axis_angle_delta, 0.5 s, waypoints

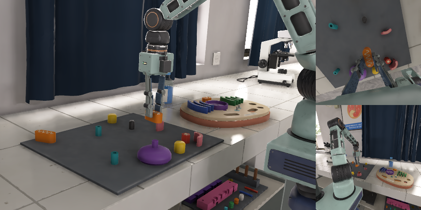R 473 183 115, 0 0 -100, -10 -100 0, 27. Base. Camera -204 952 400, 63 -73 -25, -75 -66 5

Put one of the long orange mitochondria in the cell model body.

position: -3.1 -18.8 0.0; rotation: -0.01 0.00 1.00 31.8; gripper: 1.7
base: 0.0 0.0 0.0
